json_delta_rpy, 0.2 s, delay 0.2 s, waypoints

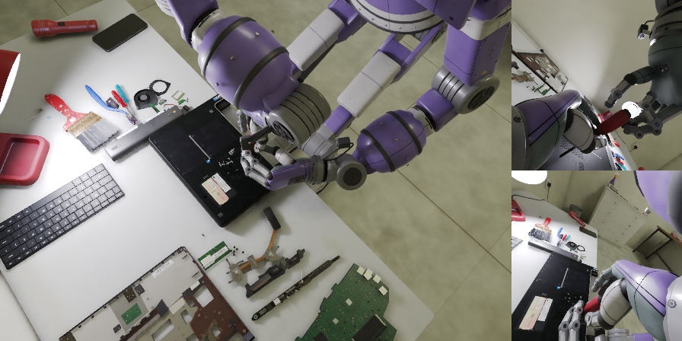R 364 66 162, 2 2 -100, -31 -95 -3, 38, tips 15 20 124, 24 73 126, 6 73 125, -10 40 66. L 367 63 106, 21 -98 -2, -98 -21 -5, 10, tips 16 -30 125, 21 -55 126, 4 -54 125, -10 -35 99. Base. Camera 655 340 788, -35 -30 -89, -76 65 8

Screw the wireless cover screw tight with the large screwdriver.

{"right": {"position": {"x": -7.8, "y": 9.3, "z": -4.0}, "rotation": {"roll": -0.2, "pitch": -0.2, "yaw": -0.9}, "grip": 0.13, "thumb": {"thumb_x": 0.0, "thumb_y": 14.1, "thumb_z": 0.1}, "index": {"index_x": 0.1, "index_y": -12.2, "index_z": 0.2}, "middle": {"middle_x": 0.0, "middle_y": -10.4, "middle_z": 0.2}, "ring": {"ring_x": 0.0, "ring_y": 0.4, "ring_z": -0.3}}, "left": {"position": {"x": -0.7, "y": -0.2, "z": -0.1}, "rotation": {"roll": -0.1, "pitch": 0.0, "yaw": 0.0}, "grip": 0.11, "thumb": {"thumb_x": 0.0, "thumb_y": 0.1, "thumb_z": -0.1}, "index": {"index_x": 0.0, "index_y": 0.1, "index_z": 0.0}, "middle": {"middle_x": 0.0, "middle_y": 0.7, "middle_z": -0.8}, "ring": {"ring_x": 0.1, "ring_y": -0.3, "ring_z": 0.1}}, "base": {"forward": 0.0, "left": 0.2, "turn_left": 0.0}}
